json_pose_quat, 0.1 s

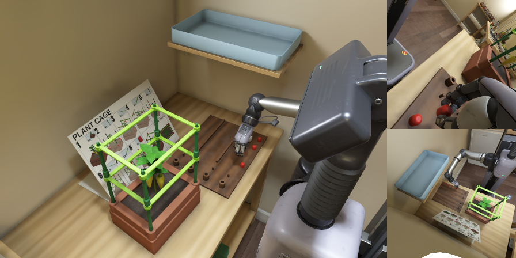R 337 -404 851, 0 0 -100, 9 100 0, 11, tips 13 28 104, 20 53 105, 5 52 105, -9 36 49. Base. Camera 87 392 1657, 39 -65 -65, -85 -52 1
{"arm": {"position": [0.337, -0.404, 0.851], "rotation": [0.001, 0.043, 0.999, -0.001], "gripper": 0.011, "thumb": [0.013, 0.028, 0.104], "index": [0.020, 0.053, 0.105], "middle": [0.005, 0.052, 0.105], "ring": [-0.009, 0.036, 0.049]}, "base": [0.000, 0.000, 0.000]}

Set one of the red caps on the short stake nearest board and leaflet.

{"arm": {"position": [0.347, -0.343, 0.885], "rotation": [0.001, 0.109, 0.994, 0.003], "gripper": 0.000, "thumb": [0.014, 0.037, 0.102], "index": [0.019, 0.048, 0.104], "middle": [0.005, 0.048, 0.104]}}
